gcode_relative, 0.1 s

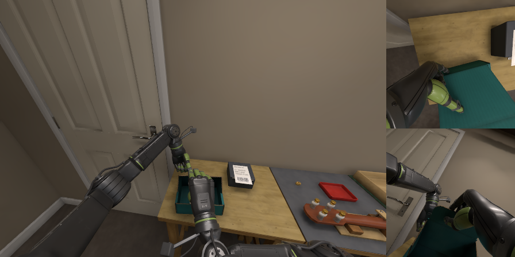R 436 73 1074, 86 36 -37, 38 3 92, 2, tips 15 33 124, 16 57 127, 6 43 74, -10 41 66, -22 39 60. L 537 90 971, -64 -52 -56, -57 -16 80, 67, tips 15 9 124, 15 -102 125, 6 -44 74, -10 -41 66, -22 -39 59. Base. Camera 114 14 1449, 87 13 -48, 15 -99 0

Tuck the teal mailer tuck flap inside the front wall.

T1 G91 G1 X0.0 Y0.0 Z0.0 A0.0 B0.0 C0.0 S0.0
T1 M100 (thumb) 0.0 1.6 0.0
T1 M100 (index) -0.4 1.9 0.2
T2 G91 G1 X0.0 Y0.0 Z0.0 A0.0 B0.0 C0.0 S66.6
